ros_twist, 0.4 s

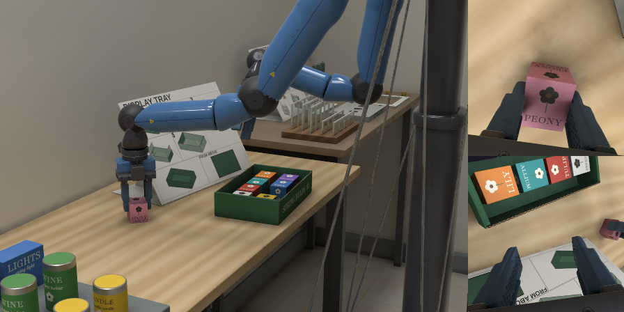R 432 -33 168, 0 59 -81, 5 81 59, 59. L 568 316 40, 0 0 -100, -76 -65 0, 45. Base. Camera -356 1760 653, 40 -88 -27, -91 -41 0

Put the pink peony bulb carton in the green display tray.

right_twist: {linear: {x: 0.011, y: -0.002, z: 0.007}, angular: {x: 0.02, y: 0.12, z: -0.13}}
right_gripper: {position: 0.059}
left_twist: {linear: {x: -0.002, y: 0.001, z: 0.034}, angular: {x: 0.00, y: 0.00, z: 0.00}}
left_gripper: {position: 0.038}
cmd_vel: {linear: {x: 0.000, y: 0.000}, angular: {z: 0.000}}
